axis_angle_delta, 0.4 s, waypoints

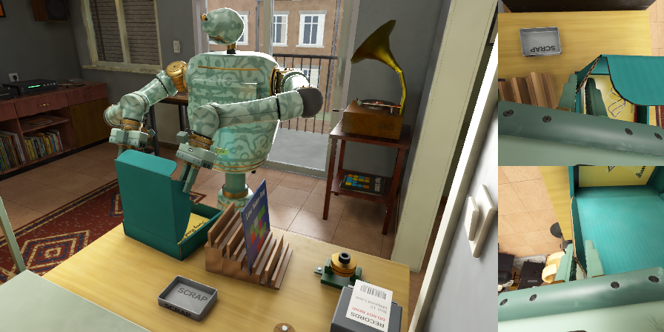R 509 -176 243, 48 2 -87, -3 100 1, 15. L 557 77 243, 45 -19 -87, -38 -92 0, 15. Base. Camera 1243 522 662, -86 -31 -40, -34 94 1

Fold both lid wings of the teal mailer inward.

right position: 0.0 1.5 -0.1; rotation: -0.03 0.04 -1.00 5.1; gripper: 1.4
left position: -0.5 -1.6 0.0; rotation: -0.03 0.10 0.99 5.0; gripper: 1.4
base: 0.0 0.0 0.0
